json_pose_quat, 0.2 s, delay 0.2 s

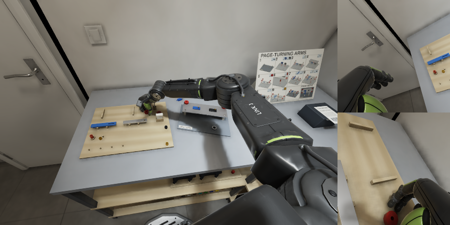R 645 -126 24, 0 0 -100, 91 41 0, 36, tips 15 21 124, 24 72 126, 6 73 126, -10 40 66, -21 39 60. L 378 274 375, 0 0 -100, -100 0 0, 96, tips 15 12 123, 21 -106 124, 4 -106 125, -13 -107 122, -28 -104 102. Base. Head -23 46. Camera 97 -30 573, 64 -27 -72, -39 -92 0
{"right": {"position": [0.645, -0.126, 0.024], "rotation": [0.001, 0.543, 0.840, 0.000], "gripper": 0.036, "thumb": [0.015, 0.021, 0.124], "index": [0.024, 0.072, 0.126], "middle": [0.006, 0.073, 0.126], "ring": [-0.010, 0.040, 0.066], "little": [-0.021, 0.039, 0.060]}, "left": {"position": [0.378, 0.274, 0.375], "rotation": [0.001, 0.708, -0.706, 0.000], "gripper": 0.096, "thumb": [0.015, 0.012, 0.123], "index": [0.021, -0.106, 0.124], "middle": [0.004, -0.106, 0.125], "ring": [-0.013, -0.107, 0.122], "little": [-0.028, -0.104, 0.102]}, "base": [0.000, 0.000, 0.000], "head": [-0.400, 0.798]}

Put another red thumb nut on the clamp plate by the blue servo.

{"right": {"gripper": 0.019, "thumb": [0.015, 0.029, 0.124], "index": [0.024, 0.062, 0.125], "middle": [0.006, 0.062, 0.125], "ring": [-0.010, 0.041, 0.065]}, "left": {"position": [0.378, 0.273, 0.375]}}
